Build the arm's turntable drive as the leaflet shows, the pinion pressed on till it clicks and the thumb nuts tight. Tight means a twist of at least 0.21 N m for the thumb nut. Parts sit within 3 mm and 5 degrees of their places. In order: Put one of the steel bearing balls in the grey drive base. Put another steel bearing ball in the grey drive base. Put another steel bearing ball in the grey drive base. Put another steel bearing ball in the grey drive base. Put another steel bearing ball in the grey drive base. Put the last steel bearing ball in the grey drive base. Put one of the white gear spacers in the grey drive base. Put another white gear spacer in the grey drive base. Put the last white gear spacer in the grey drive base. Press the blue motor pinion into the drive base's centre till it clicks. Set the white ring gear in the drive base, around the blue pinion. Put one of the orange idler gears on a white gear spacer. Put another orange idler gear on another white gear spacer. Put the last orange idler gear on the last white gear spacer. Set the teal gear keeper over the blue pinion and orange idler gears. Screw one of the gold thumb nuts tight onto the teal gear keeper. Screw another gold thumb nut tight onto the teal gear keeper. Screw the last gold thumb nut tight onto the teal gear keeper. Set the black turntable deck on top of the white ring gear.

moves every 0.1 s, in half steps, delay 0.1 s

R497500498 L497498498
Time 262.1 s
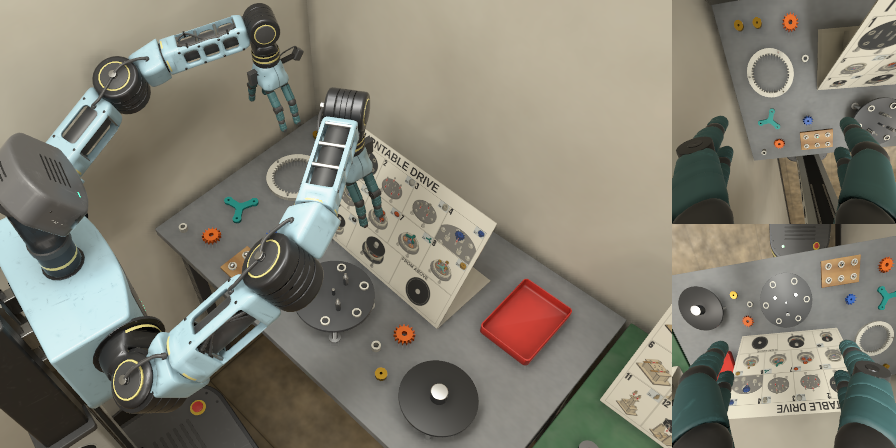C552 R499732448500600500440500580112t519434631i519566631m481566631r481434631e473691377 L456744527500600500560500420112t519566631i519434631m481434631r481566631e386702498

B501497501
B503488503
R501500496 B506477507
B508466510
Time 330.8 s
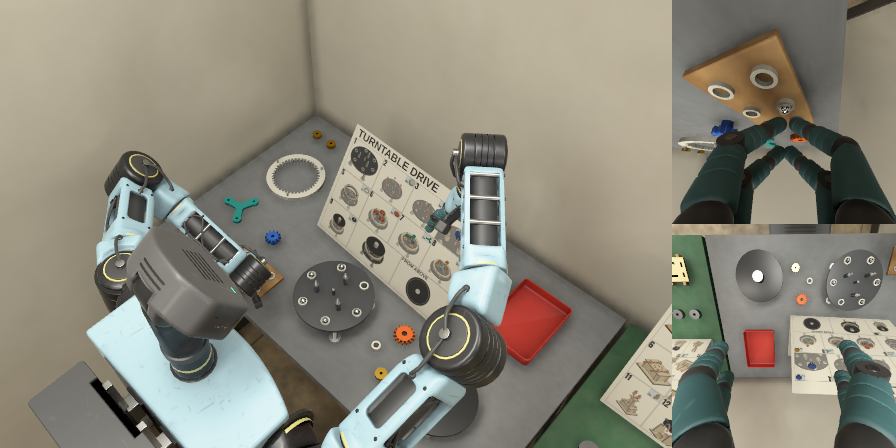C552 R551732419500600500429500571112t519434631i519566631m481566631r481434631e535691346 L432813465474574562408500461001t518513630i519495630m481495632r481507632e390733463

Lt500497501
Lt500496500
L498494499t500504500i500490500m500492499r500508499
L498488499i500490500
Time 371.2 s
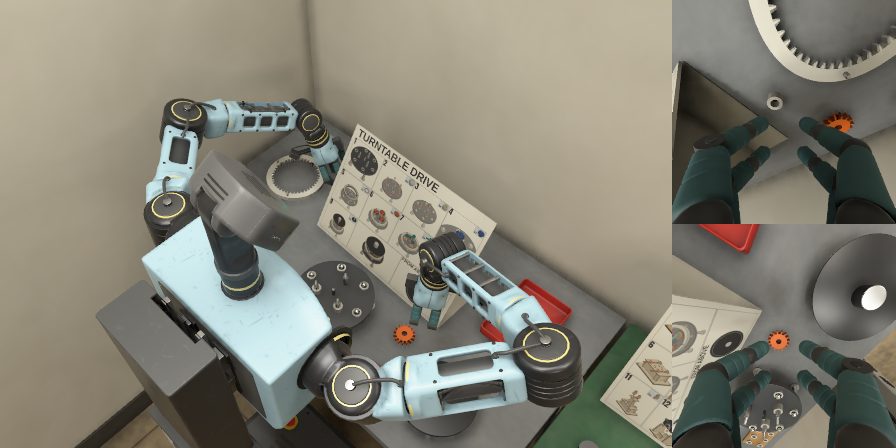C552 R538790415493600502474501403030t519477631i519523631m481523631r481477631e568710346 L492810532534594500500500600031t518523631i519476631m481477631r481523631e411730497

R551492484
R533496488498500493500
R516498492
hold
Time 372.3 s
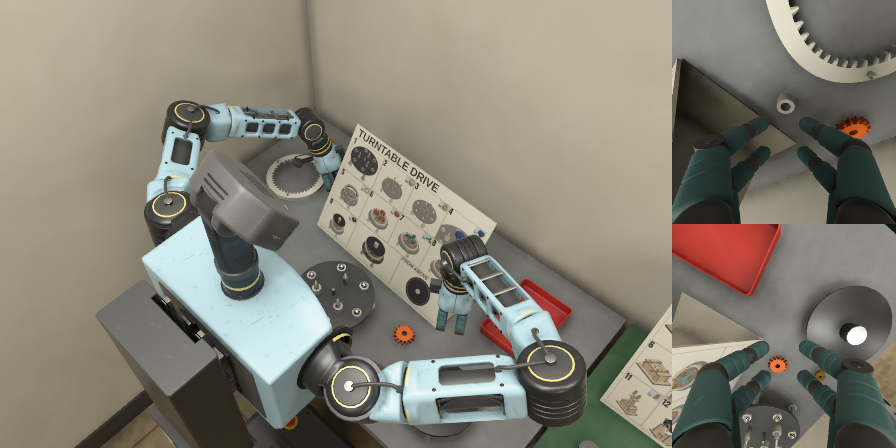C552 R550788412500600500474500403030t519477631i519523631m481523631r481477631e568711341 L494813530534594500500500600031t518523631i519476631m481477631r481523631e411731497

L497520500502502501500
L499528502
L499532502
L498530499
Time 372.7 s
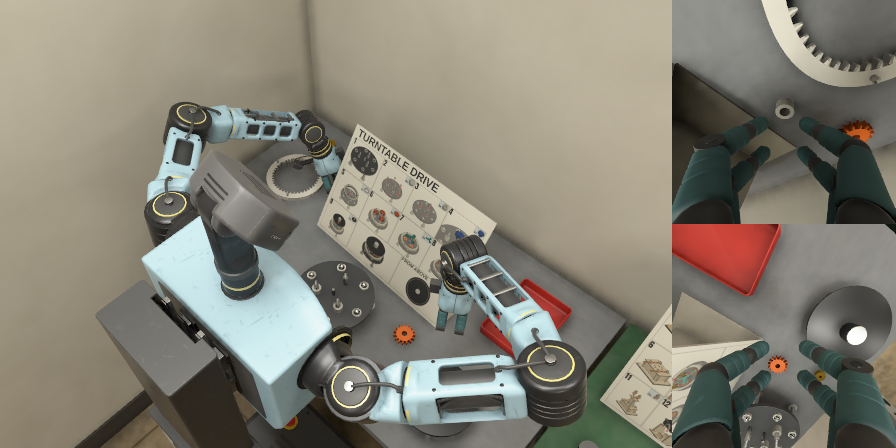C552 R550788412500600500474500403030t519477631i519523631m481523631r481477631e568711341 L493816530534594500501500600031t518523631i519476631m481477631r481523631e412732497

L498522499
L497514498
L498508499
hold
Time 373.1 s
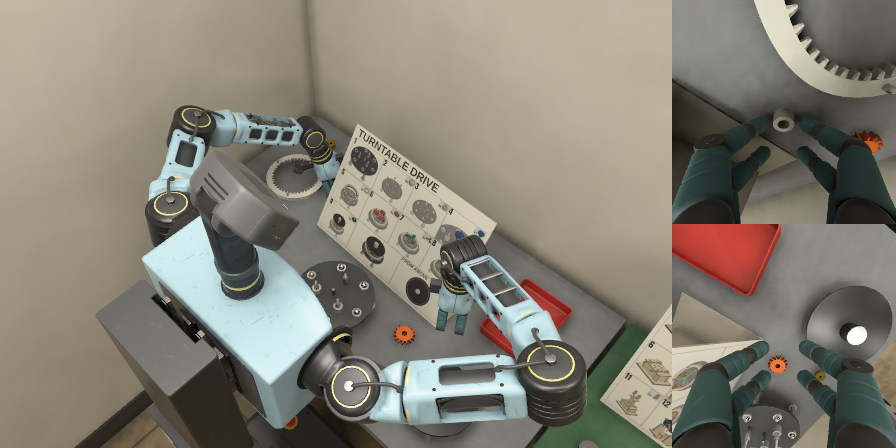C552 R550788412500600500474500403030t519477631i519523631m481523631r481477631e568711341 L493821530534594500501500600031t518523631i519476631m481477631r481523631e414735497

hold
L500498497
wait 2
Lt500495500i500504500m500505500r500494500
hold
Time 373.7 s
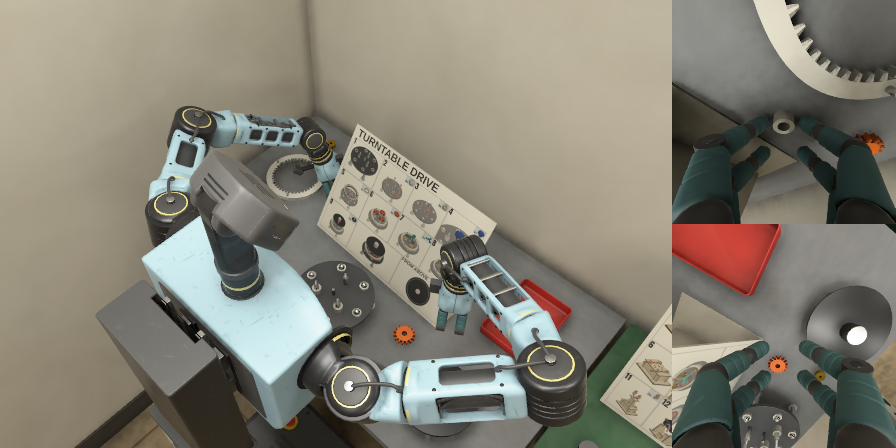C552 R550789412500600500474500403030t519477631i519523631m481523631r481477631e568711341 L493821530534594500501500600030t518523631i519477631m481477631r481523631e414735497

Lt500495500i500504500m500505500r500494500
Lt500495500i500504500m500505500r500495500
Li500504500m500504500
Li500504500m500503500
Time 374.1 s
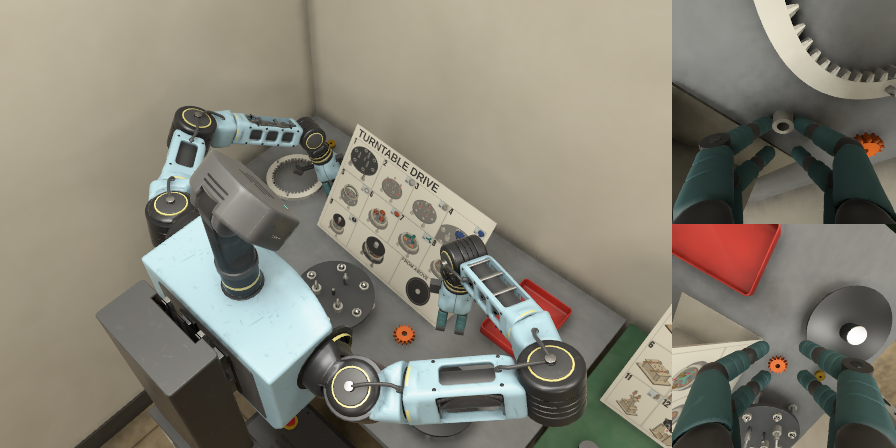C552 R550788412500600500474500403030t519477631i519523631m481523631r481477631e568711341 L493821530534594500501500600020t518517631i519481631m481483631r481516631e414735497

Lt500497499i500505499m500504499r500494498
Lt500493497i500511496m500510496r500489495
Lt500490496i500516494m500514494r500485493
Li500516494
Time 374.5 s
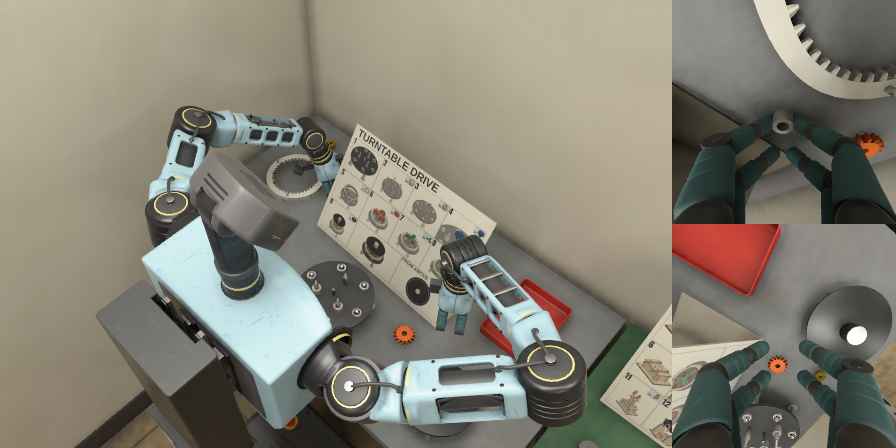C552 R550788412500600500474500403030t519477631i519523631m481523631r481477631e568711341 L493821530534594500501500600017t518515631i519482631m481490629r481508629e414735497

Lt500490497i500517494m500508497r500492497
L498496499t500490496
L498492499
L498486499i500515494m500507497r500494497
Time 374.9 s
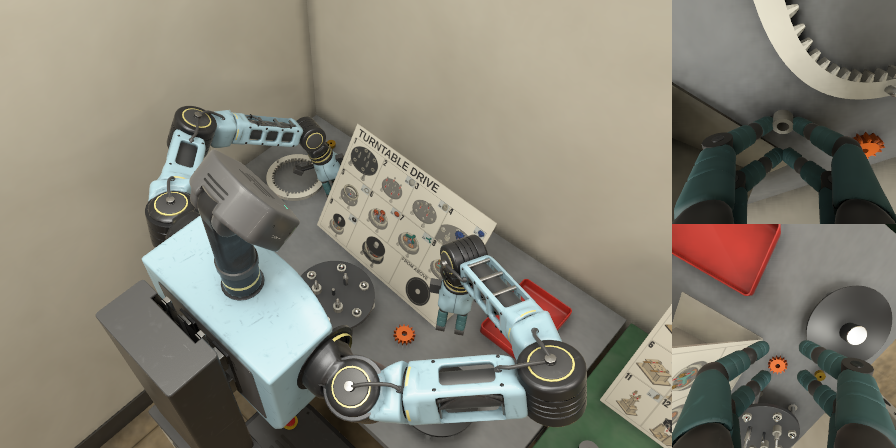C552 R550788412500600500474500403030t519477631i519523631m481523631r481477631e568711341 L493821530534594500501500600016t518515630i519483631m481493628r481505628e414735497

L500480497t500492497i500514494m500505497
L500472497i500514495m500505498r500495498
L500470497r500496498
L498472499
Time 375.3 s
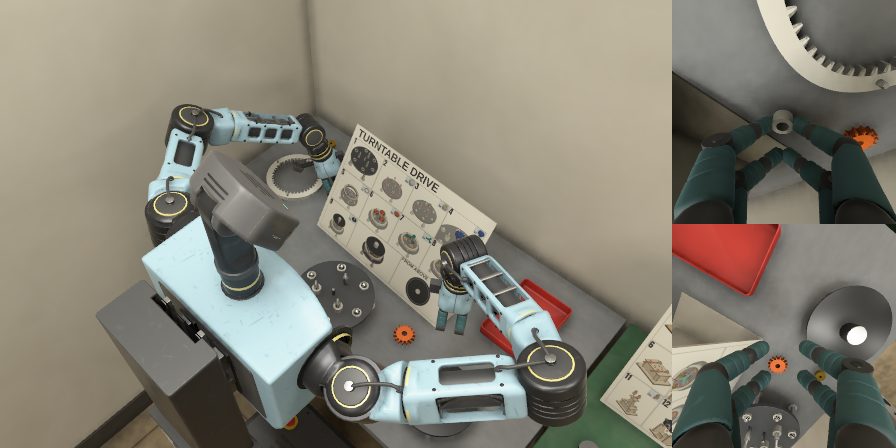C552 R550788412500600500474500403030t519477631i519523631m481523631r481477631e568711341 L493817530534594500501500600016t518514630i519483631m481493628r481505628e413734497

L500480497
hold
hold
hold
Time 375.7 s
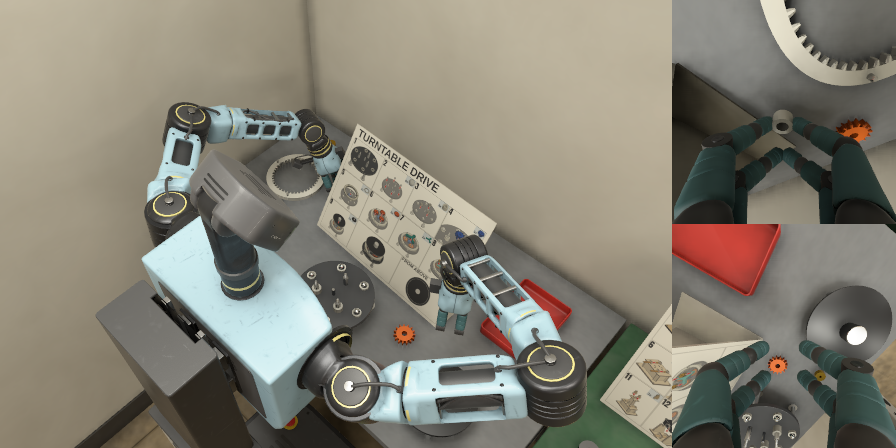C552 R550788412500600500474500403030t519477631i519523631m481523631r481477631e568711341 L493814530534594500501500600016t518514630i519483631m481493628r481505628e412732497

L489494501t500493498i500513495m500504498
L475486506
L452474513
L430464518
L408456520500494500500t500493498r500497499
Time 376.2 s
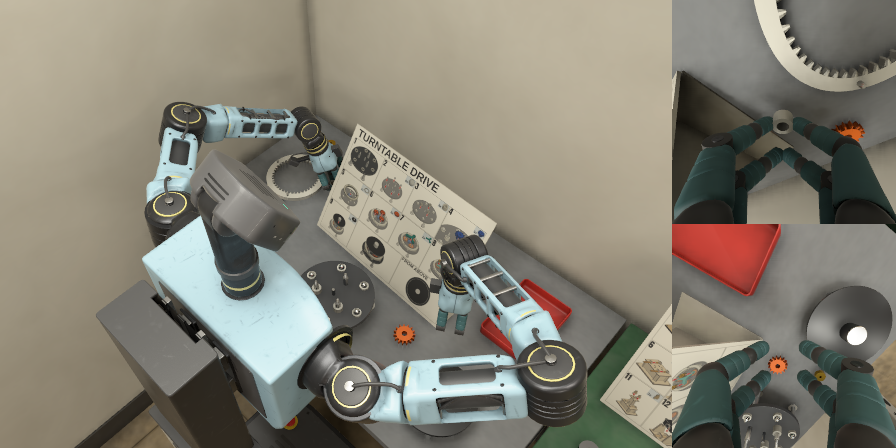C552 R550789412500600500474500403030t519477631i519523631m481523631r481477631e568711341 L490813531534594500501500600016t518515631i519483631m481493628r481505628e408732497

L401450516498486499500i500512496m500503499
L410450498498482499500
L431454474497480500500t500494498i500511496m500502499r500498499
L466462440499478502500i500510496m500501499r500499499
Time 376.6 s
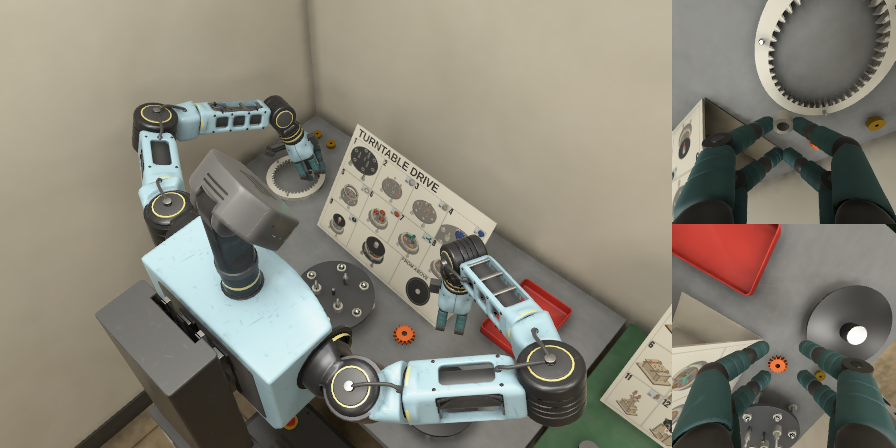C552 R550788412500600500474500403030t519477631i519523631m481523631r481477631e568711341 L475805534535594502494500600016t518515631i519483631m481492629r481506628e394729494

L498470412499476502500t500495499i500509497r500499500
L525476387497474500500m500501500
Re499500504 L542482375497472500500t500495498e492490497
L550484369497470500500m500501500r500499500
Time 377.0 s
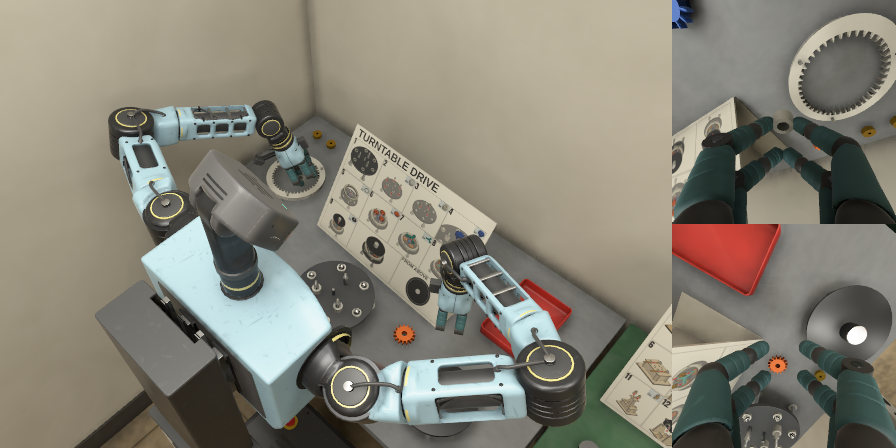C552 R550788412500600500474500403030t519477631i519523631m481523631r481477631e568711341 L471799522534594507481500598017t518515631i519483631m481492628r481506628e385728490

L554486367498468499500t500496498i500507497m500499500r500501500
L555486365498468499500i500506498r500502500
L552486366498470499500t500495499i500508498m500501500r500500499
L554486367497470498500t500493498i500512496m500505498r500495498
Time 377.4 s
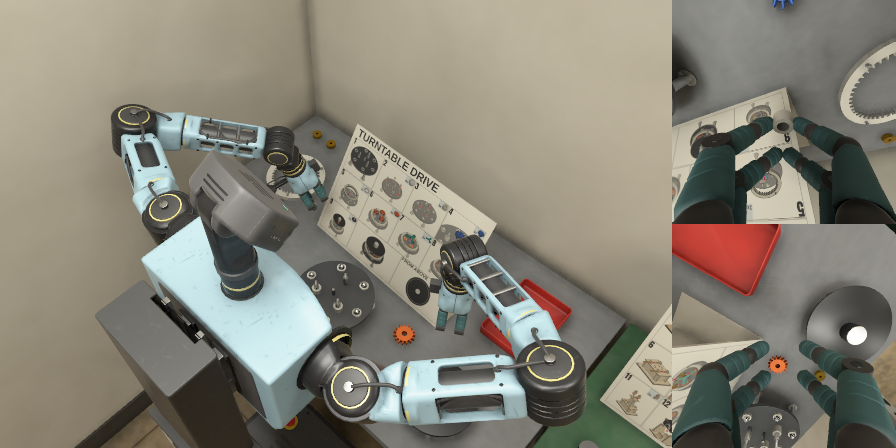C552 R550788412500600500474500403030t519477631i519523631m481523631r481477631e568710341 L480797498532594513461500592017t518515631i519482631m481491629r481507629e390726492

L552486368497468498500t500490497i500516494m500508497r500492497e594494533
L552488368497468498500t500491497i500515494m500506497r500493497e618494531
L551488370498468499500t500493497i500513495m500504498r500496498e634492527
L549488376498470499500t500495498i500510496m500501499r500499499
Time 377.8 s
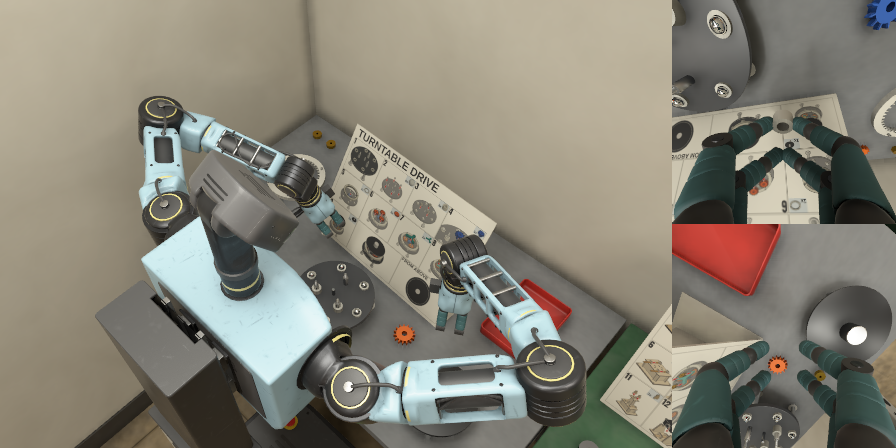C552 R550788412500600500474500403030t519477631i519523631m481523631r481477631e568710341 L488795478530594517447501585016t518515631i519483631m481493629r481505628e403726496

L545488385498474499500t500496499i500508497m500500499r500501500
L538492403498478499500i500509497
L528496423498482499500t500493498i500511496m500503499r500497499
L517506452498488499500t500492497i500512495m500504498r500496498
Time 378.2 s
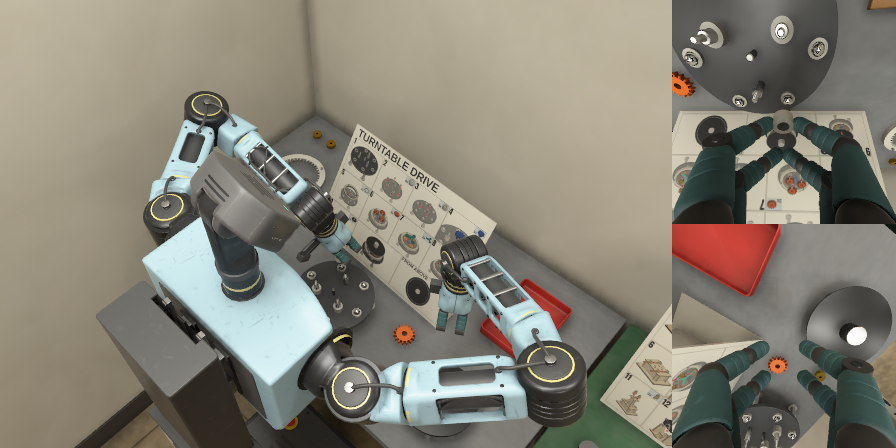C552 R550789411500600500474500403030t519477631i519523631m481523631r481477631e568711341 L496793457526594522433502574017t518516631i519483631m481492628r481506628e430726497

L507512475t500492497i500512496m500505499r500495499
L502512491m500503499r500497499
hold
Lt500494498i500511496r500498499
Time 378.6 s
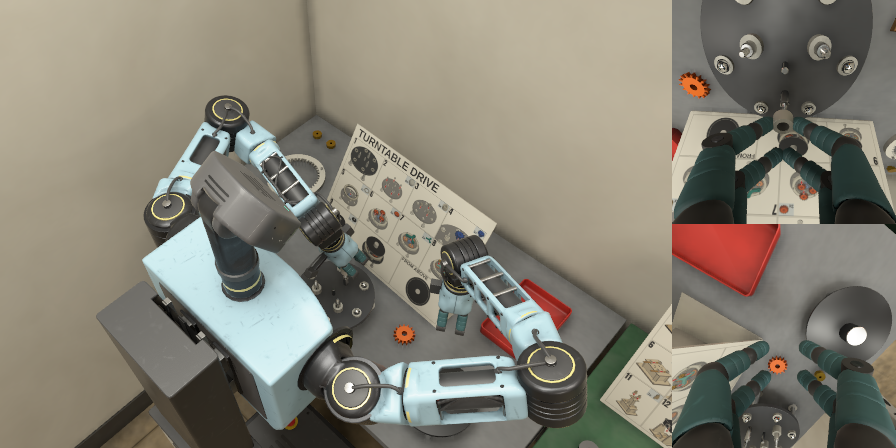C552 R550789411500600500474500403030t519477631i519523631m481523631r481477631e568711341 L498795452526594523430502571016t518515631i519483631m481492628r481505628e434727496

Li500510496m500502499
Li500510497m500501500r500499500
Lt500495499i500509497
hold
Lr500499499
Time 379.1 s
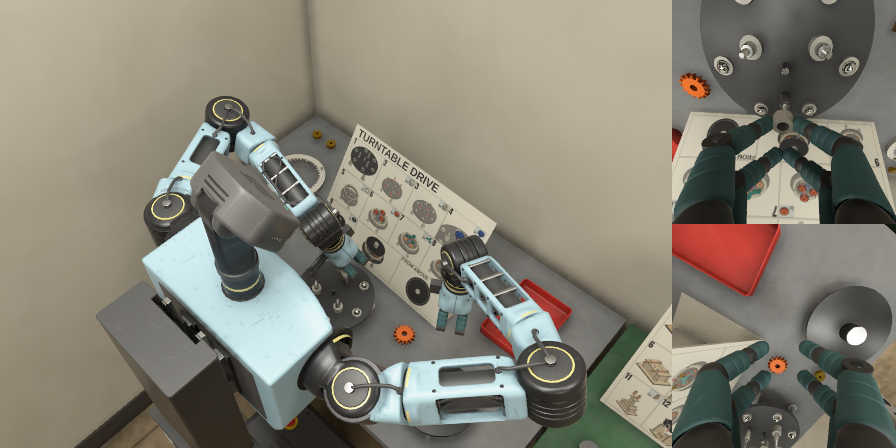C552 R550789411500600500474500403030t519477631i519523631m481523631r481477631e568711341 L498795452526594522430502571016t518515631i519483631m481492629r481506629e434728496

Lt500496499i500507498m500499500r500501500
Lt500497499i500506499m500498501r500502501
Li500505499m500497501r500503501
Lt500498499i500504499m500497501r500503501
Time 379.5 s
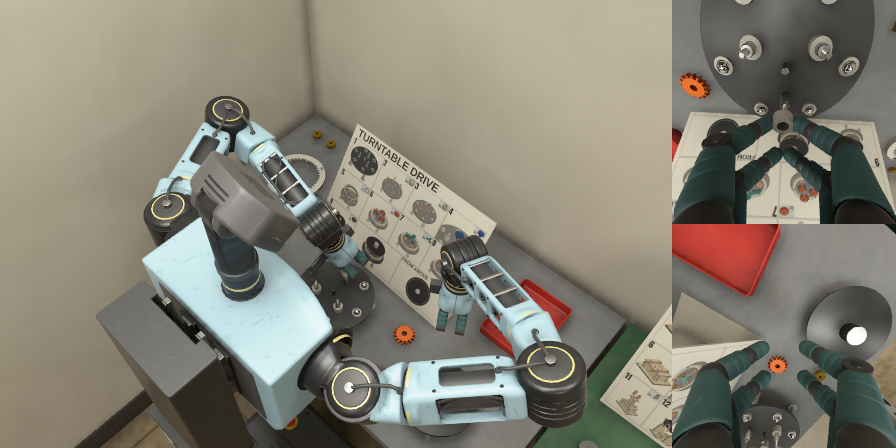C552 R550789411500600500474500403030t519477631i519523631m481523631r481477631e568711341 L498795452526594522430502571017t518515631i519482631m481491629r481507629e434728496

Li500503499m500497501r500503501
L497500500
Lt500497499i500505498m500501500r500499500
L496500502t500495498i500508497m500504498r500497498
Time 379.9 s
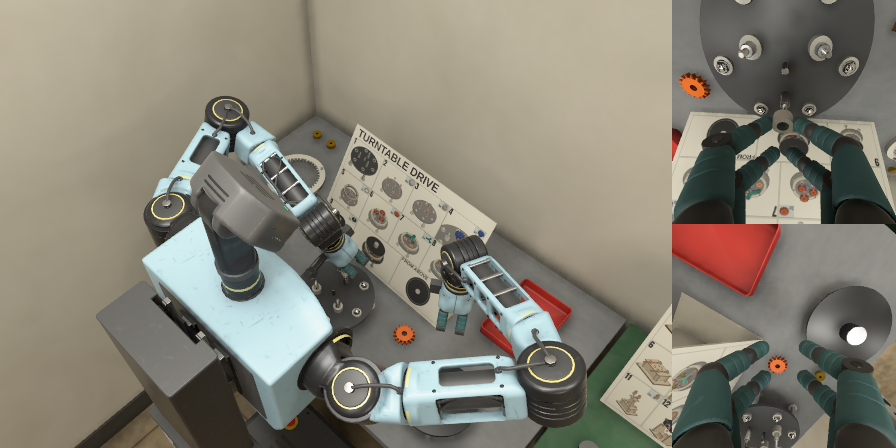C552 R550789411500600500474500403030t519477631i519523631m481523631r481477631e568711341 L498795452526594522430502571018t518516631i519482631m481488630r481510630e434728496

Lt500494498i500509497m500505498r500495498
Li500509497
Lt500493498i500511496m500504499r500496499
hold
Lt500494498m500502499r500498499
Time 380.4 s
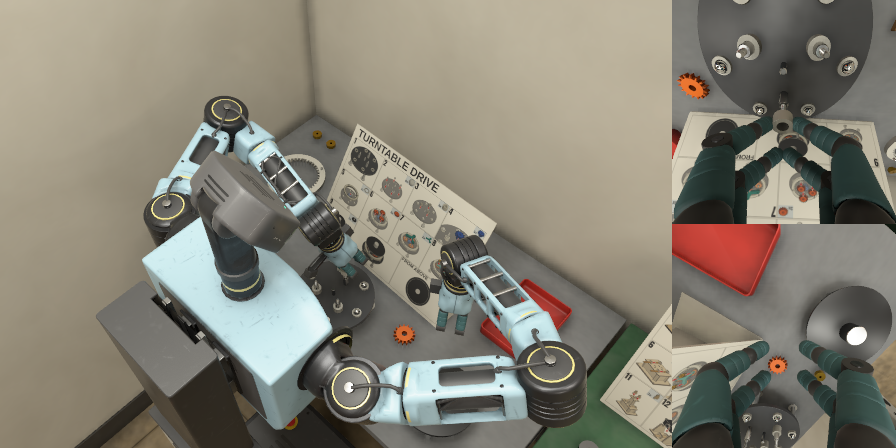C552 R550789411500600500474500403030t519477631i519523631m481523631r481477631e568711341 L497795453526594522430502571016t518515631i519483631m481492629r481506629e434728496

L498502499t500495499i500508498m500500499r500499500
L498506499503500502500t500497499i500507498m500498500r500501500
L498512499i500506498m500498501r500502501
L498516499503500502500t500497499i500505498m500498501r500503501
L498518499t500497499m500498501
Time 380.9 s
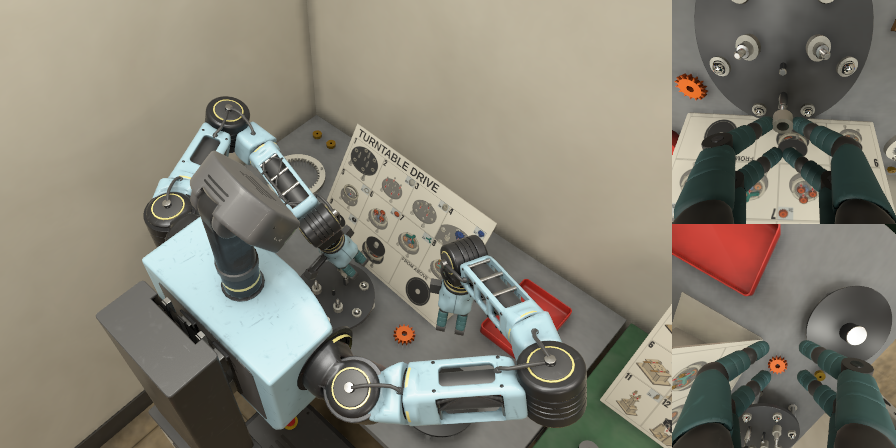C552 R550789411500600500474500403030t519477631i519523631m481523631r481477631e568711341 L497796452525594523430501571017t518515631i519482631m481490629r481507629e435728496

L498518499i500506498m500499500r500501500
L497516500t500496499i500507498m500501500r500499500
L498514499t500495498i500508497m500503499r500498499
L498512499i500509497r500497499
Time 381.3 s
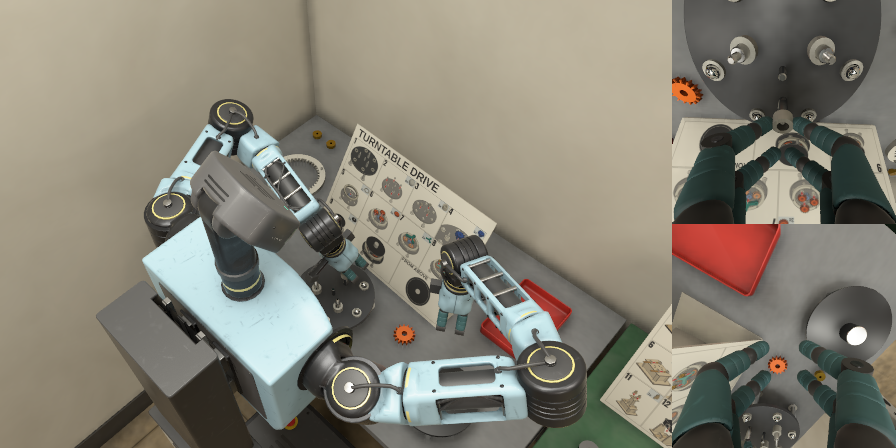C552 R550789411500600500474500403030t519477631i519523631m481523631r481477631e568711341 L497799452524594524430500571017t518515631i519482631m481489629r481508629e435730495

L498512499r500498499
L498514499
L498520499i500509497
L498522499t500495498i500510497m500502499r500498499
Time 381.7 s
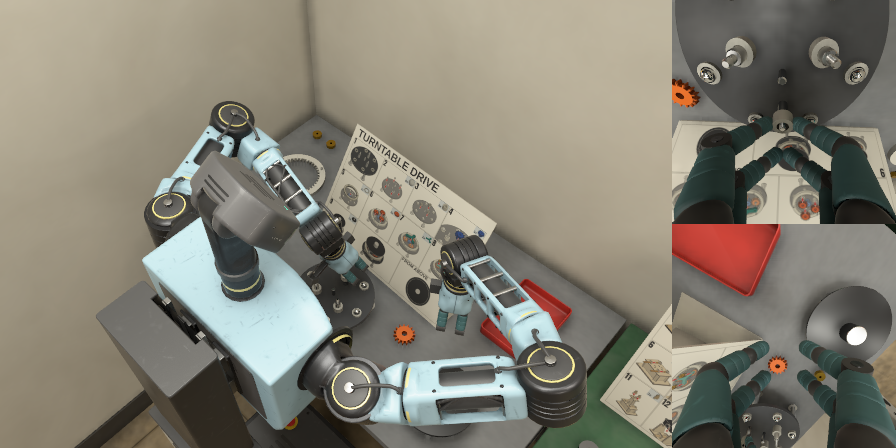C552 R550789411500600500474500403030t519477631i519523631m481523631r481477631e568711341 L498801452525594524430500571016t518515631i519482631m481491629r481507629e436731495

L497524500t500494498e504506498
L497522500i500511497m500503499
L497518500t500493498i500512496m500504499r500496499
Lt500495498i500511496m500502499r500498499
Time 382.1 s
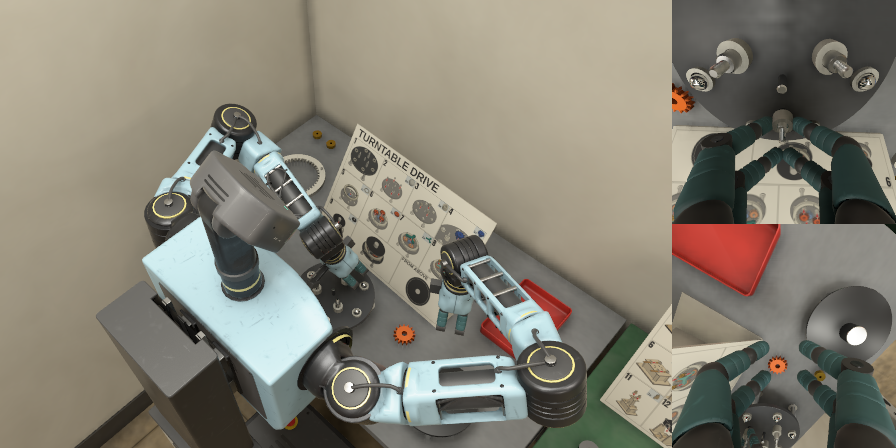C552 R550788411500600500474500403030t519477631i519523631m481523631r481477631e568711341 L497806452525594524430500571016t518515631i519482631m481492629r481506628e436733495

L498504499t500497500i500507498m500498501r500502501
Li500506498
Lt500497499
hold
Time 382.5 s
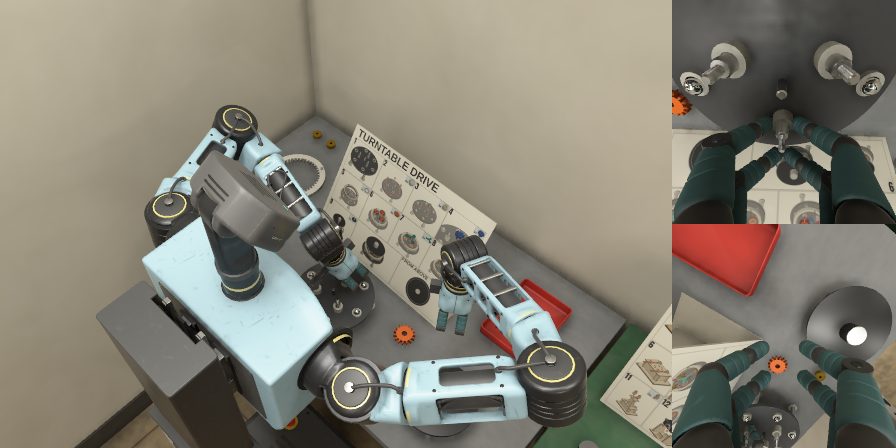C552 R550789411500600500474500403030t519477631i519523631m481523631r481477631e568711341 L497807452525594524430500571017t518515631i519482631m481491629r481507629e437733495

Lm500499500
Lt500498499i500504499
Lt500499500i500501500
Lt500501500i500499500r500501500
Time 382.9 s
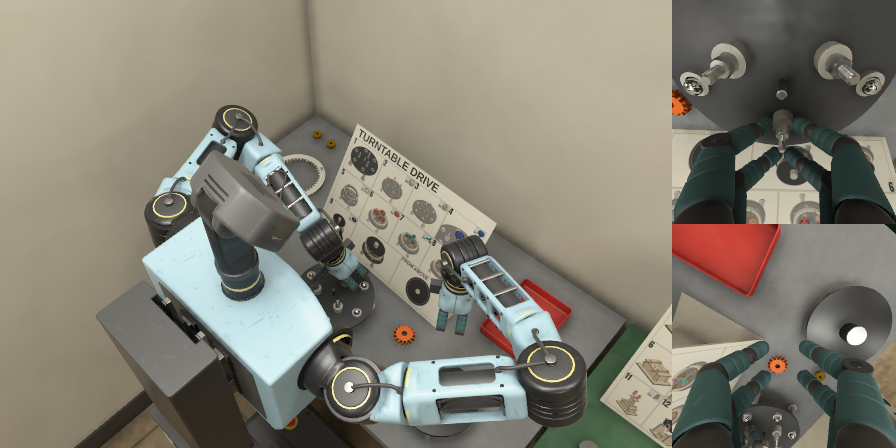C552 R550789411500600500474500403030t519477631i519523631m481523631r481477631e568711341 L497807452525594524430500571017t518515631i519482631m481490629r481508629e437733495

Lt500503500i500497500m500497500r500503500
Lt500505500i500495500m500495500r500506500
Lt500508500i500492500m500489501r500512501
Lt500505500i500495500m500490501r500512501
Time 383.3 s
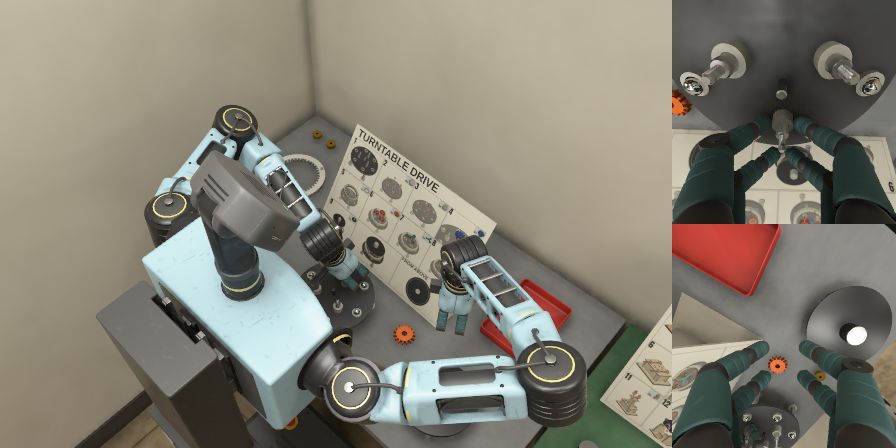C552 R550789411500600500474500403030t519477631i519523631m481523631r481477631e568711341 L497807452525594524430500571023t518518631i519479631m481488629r481510629e437733495

Lm500492501r500509501
Li500502500m500496501r500505501
hold
L498494499
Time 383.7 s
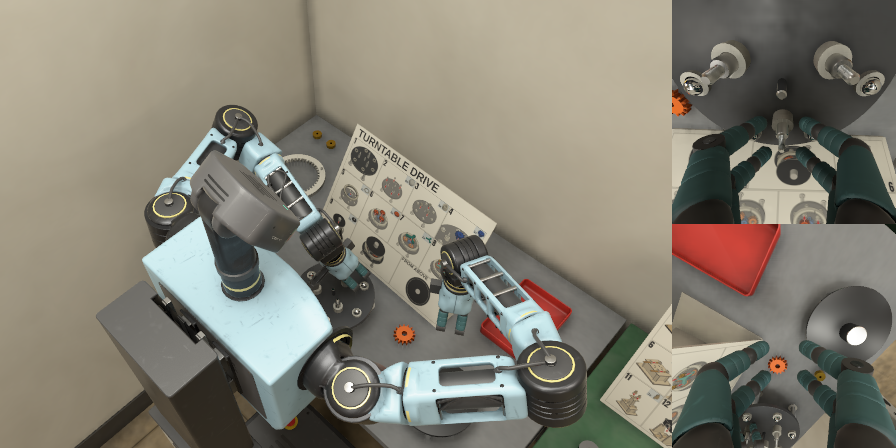C552 R550789411500600500474500403030t519477631i519523631m481523631r481477631e568711341 L497807452525594524430500571032t518523631i519475631m481478631r481522631e437733495

L498486499m500499500
L497472500
L496452502499500502500
L489436507498500503500
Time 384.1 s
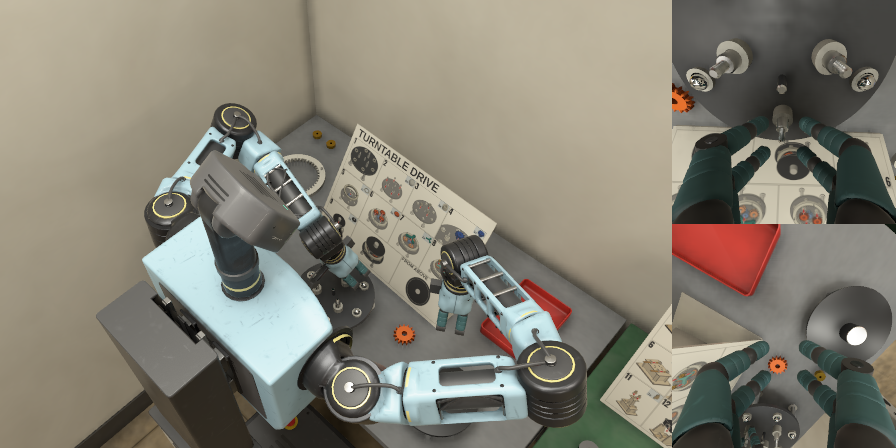C552 R550789411500600500474500403030t519477631i519523631m481523631r481477631e568711341 L497803452525594524430500571030t518523631i519477631m481477631r481522631e436731495

L476436521495500506500
L457452535492502507500
L436478556490502510500
L419502571489504511500
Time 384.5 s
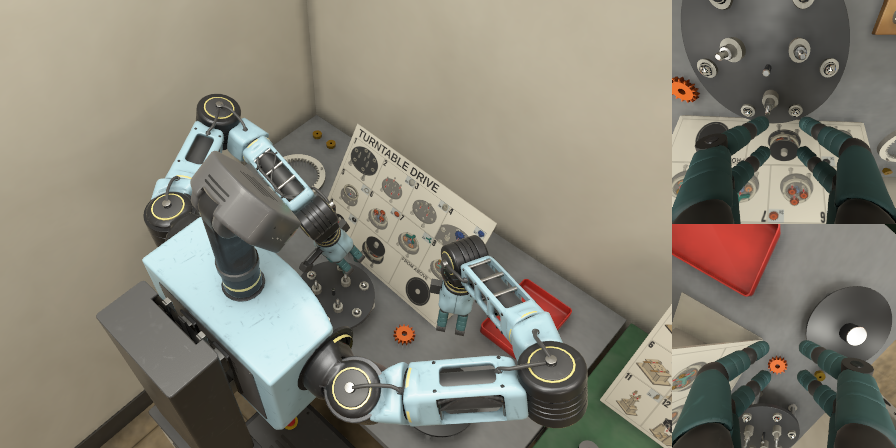C552 R550789411500600500474500403030t519477631i519523631m481523631r481477631e568711341 L492794458521596520431501572030t518523631i519477631m481477631r481522631e425726498

L406516581487504513500e357498494
L399522586486504515500e355500480
L398524588486504515500e362502468
L398524588488504516500e377508459
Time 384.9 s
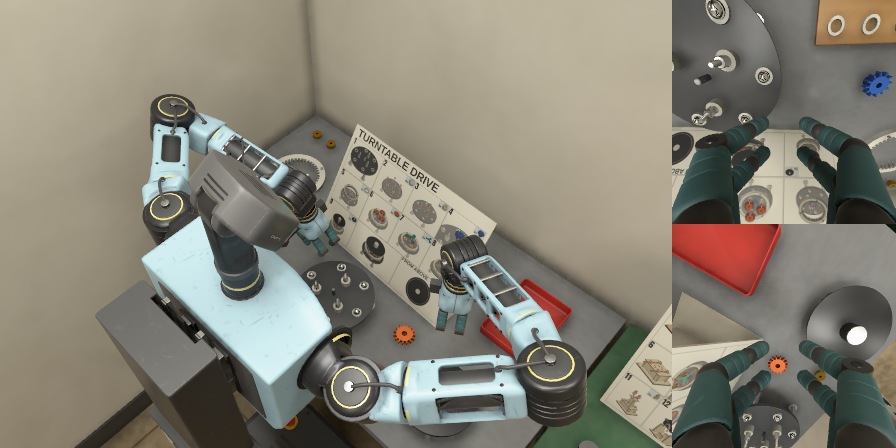C552 R550788412500600500474500403030t519477631i519523631m481523631r481477631e568710341 L478797471515598513432501574030t518523631i519477631m481477631r481522631e406726497

L399524586489504514500e392508456
L401526585489504514500
L411526578489504514500
L421530568492502514500
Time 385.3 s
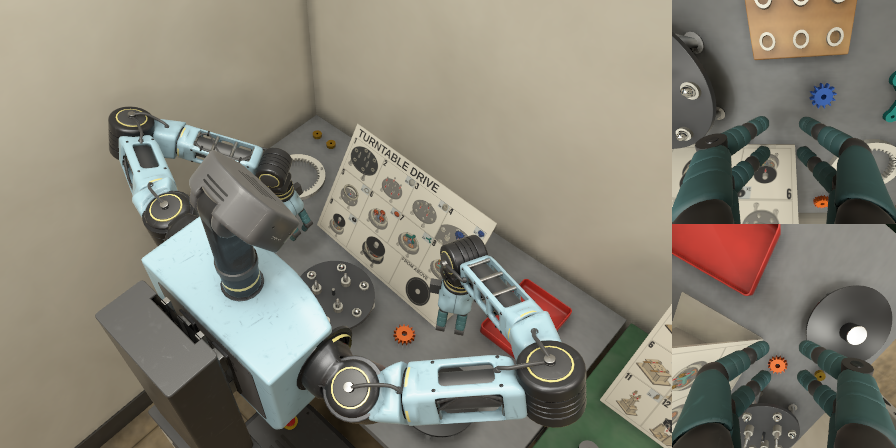C552 R550788412500600500474500403030t519477631i519523631m481523631r481477631e568711341 L460802487507600504434501575030t518523631i519477631m481477631r481522631e382728488

L443540550493502512500
L464548530494502511500
L480544515
L493534505
